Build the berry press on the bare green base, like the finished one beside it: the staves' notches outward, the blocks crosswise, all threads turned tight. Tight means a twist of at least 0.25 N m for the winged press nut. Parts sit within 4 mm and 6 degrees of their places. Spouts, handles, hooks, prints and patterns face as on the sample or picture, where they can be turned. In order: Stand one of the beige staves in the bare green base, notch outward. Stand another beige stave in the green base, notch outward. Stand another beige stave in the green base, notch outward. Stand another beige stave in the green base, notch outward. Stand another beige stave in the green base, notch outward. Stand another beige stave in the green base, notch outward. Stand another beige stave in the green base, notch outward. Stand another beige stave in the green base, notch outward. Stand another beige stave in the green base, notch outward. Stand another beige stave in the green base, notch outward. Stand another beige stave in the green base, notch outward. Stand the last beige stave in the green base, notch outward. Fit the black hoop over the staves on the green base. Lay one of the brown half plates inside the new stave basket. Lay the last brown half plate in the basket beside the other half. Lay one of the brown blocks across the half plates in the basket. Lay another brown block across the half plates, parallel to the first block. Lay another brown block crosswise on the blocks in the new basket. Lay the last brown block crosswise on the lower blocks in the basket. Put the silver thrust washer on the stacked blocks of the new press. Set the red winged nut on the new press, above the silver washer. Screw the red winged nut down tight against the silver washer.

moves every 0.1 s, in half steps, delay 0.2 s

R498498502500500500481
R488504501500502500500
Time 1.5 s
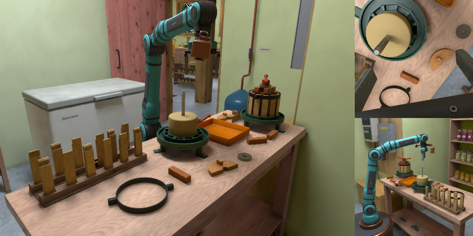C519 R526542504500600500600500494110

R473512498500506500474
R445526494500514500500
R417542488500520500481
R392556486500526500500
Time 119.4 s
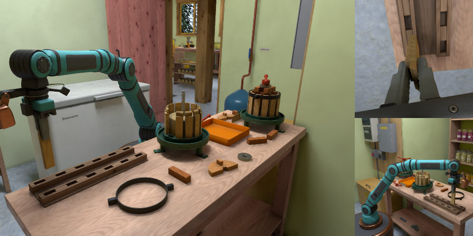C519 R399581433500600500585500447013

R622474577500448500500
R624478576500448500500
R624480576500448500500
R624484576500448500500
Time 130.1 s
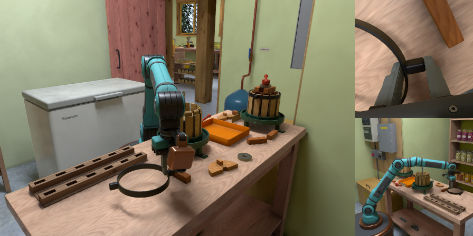C519 R496613429501600500591500541030

R500466510
R505444523498496502500
R509426541500494502500
R516410562500490502500
R522400579500490500500
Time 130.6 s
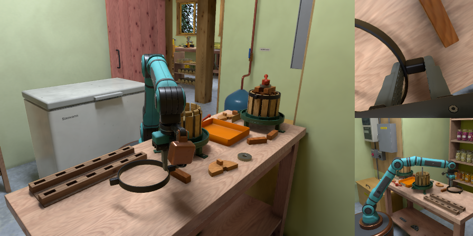C519 R496606431500600500591500542030

R528392594500488500500
R530390604500486500500
R529392610502486500500
R532396612502484500500
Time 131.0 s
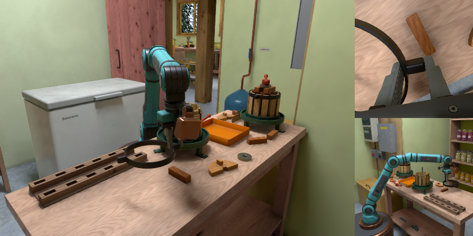C519 R501591445501600500588499548030

R533398616502486500500
R533400618500484500500
R533402620500486500500
R536404621500486500500
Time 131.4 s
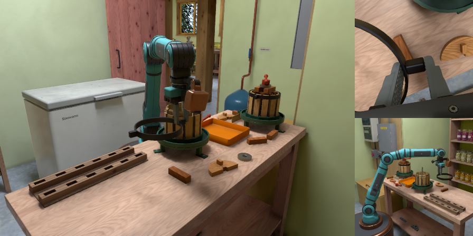C519 R505577461502600502584497554030

R536410623502486500500
R537414627502486500500
R538424631502486498500
R539436635500486498500
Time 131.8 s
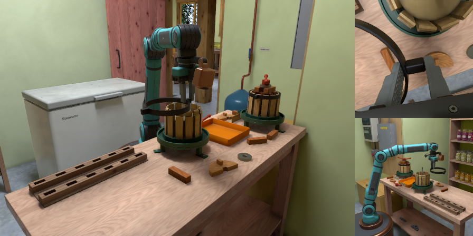C519 R512561483503600503579496562030

R536460631500486498500
R535486625500486500500
R529522617500486500500
R524550605500488500500
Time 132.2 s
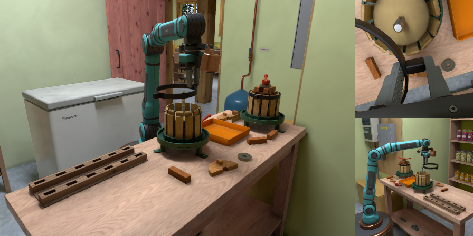C519 R518553501504600503574495567030

R519566590500490500500
R512568571500492500500
R507556550
R504540534
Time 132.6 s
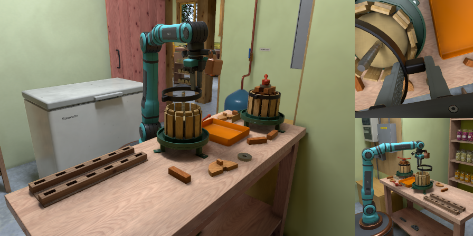C519 R523563519504600505569494572030

R501522520
R498508511498500500500
hold
hold
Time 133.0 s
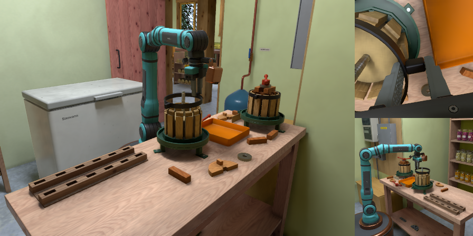C519 R523569523505600505568493573030

hold
R498502502
R498510502
R498520502
R498524500
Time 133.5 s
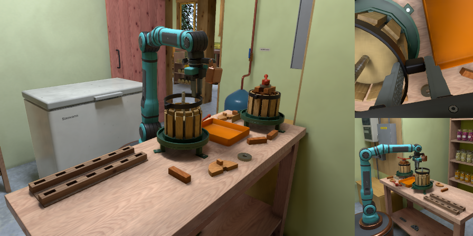C519 R523569523505600505568493573030

R496526501
R496524501
R497520503
R498514502
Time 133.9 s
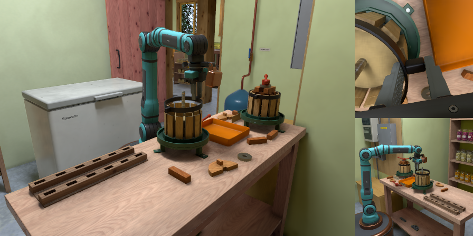C519 R523573523505600505568493573030

hold
hold
hold
hold
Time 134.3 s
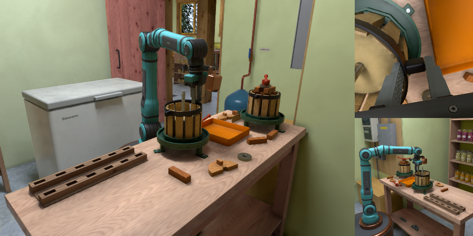C519 R523577523505600505568493573030

R497498503500500498512
hold
hold
R498498500
R498490500
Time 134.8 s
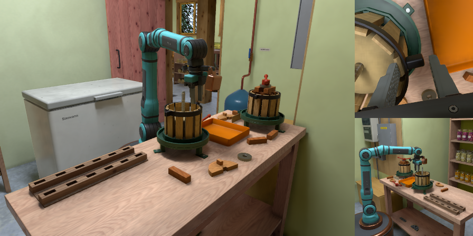C519 R523577523506600505568492573042

R498474502
R503458512500496500500
R512450526498486500500
R520454541498476500500
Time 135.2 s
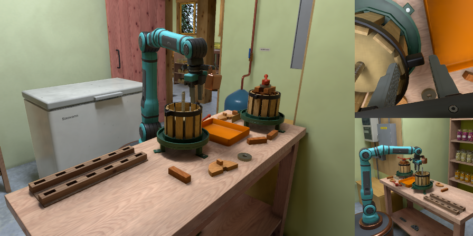C519 R523574523506600505568492573042

R526464551498464498500
R529478557498456498500
R532492560498450498500
R533502562498448498490
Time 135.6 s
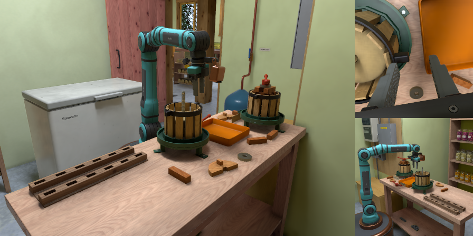C519 R526568529505600505557493582042

R533508562498448498500
R530514561497448497500
R530518561497448497500
R530520559497448497500
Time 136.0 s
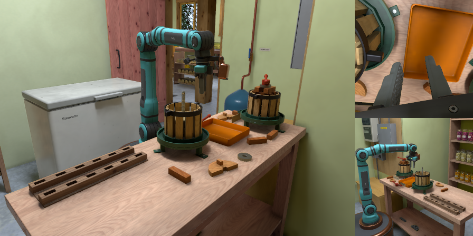C519 R533569540504600504528495596032

R530524559498448498500
R529526557498448498500
R530528559498448498500
R529528557498448498500
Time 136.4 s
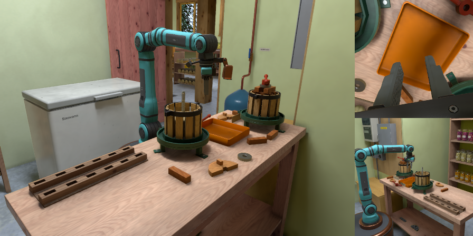C519 R537573548504600504503496600032

R529530557498450498500
R529530557498450498500
R529530557498448498500
R527530557498448498500
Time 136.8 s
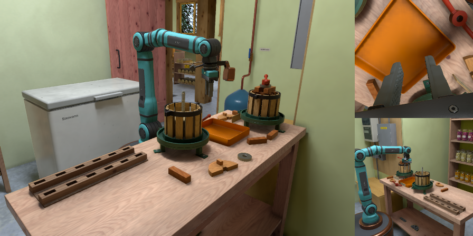C519 R543579558503600503471498596032

R527530557498448498500
R527530555498448498500
R529530555500448498500
R529530557500448500500
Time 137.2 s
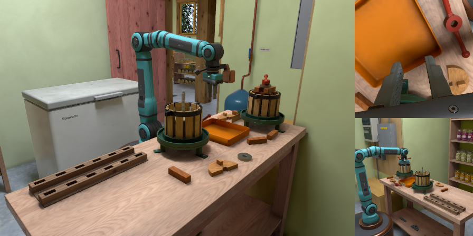C519 R548584567503600502444500583032

R529530557500450498500
R529530557498448498500
R529530557498448498500
R529528557498448500500
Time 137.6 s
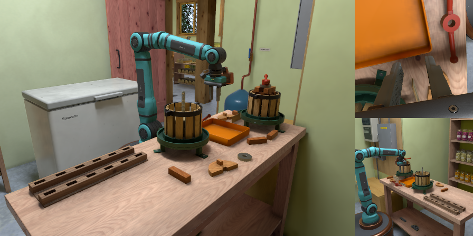C519 R553589575502600503423500563032

R529530557500448500500
R529528557500448500500
R529528557500448498500
R529528557498448498500
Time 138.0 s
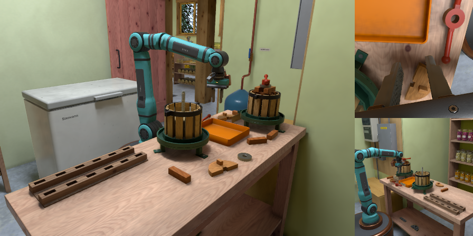C519 R558594584501600502408500538032

R529528557498448500500
R527526557498448500500
R529528557500448500500
R529528557500450500500
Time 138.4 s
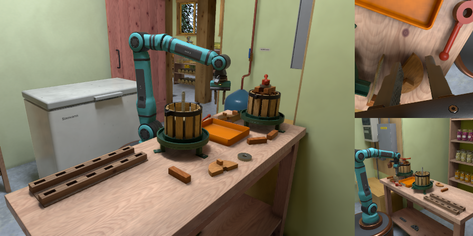C519 R563599593501600501400501510032

R529530557500450500500
R529530557500448500500
R527532555500448500500
R527534555500448500500
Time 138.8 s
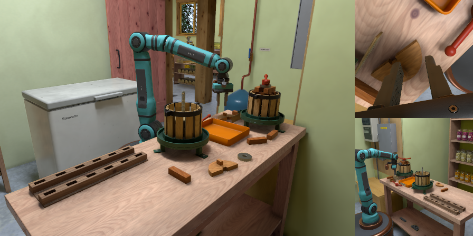C519 R567604601500600501401500485032

R527536553500452500500
R526534550500460500500
R522532542500472500500
R515526531500484500500
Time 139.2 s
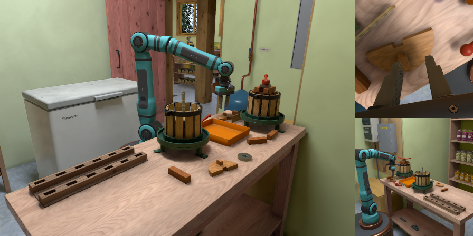C519 R572610610500600501411500455032

hold
R502506510
hold
hold
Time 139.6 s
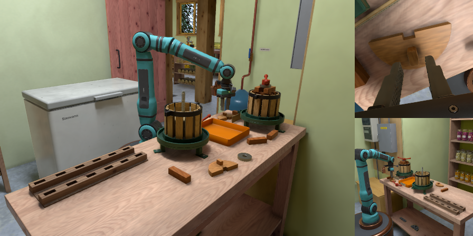C519 R574614614499600501414500449032

hold
R498506502
R498518502
R498530502498500498500
R498538502
R498534502
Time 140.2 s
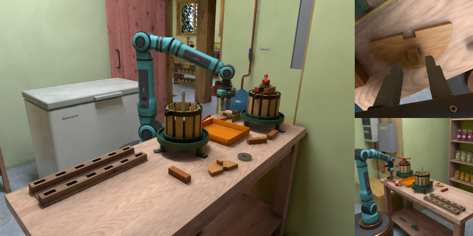C519 R574615614499600501414500449032

R498528502
hold
hold
hold
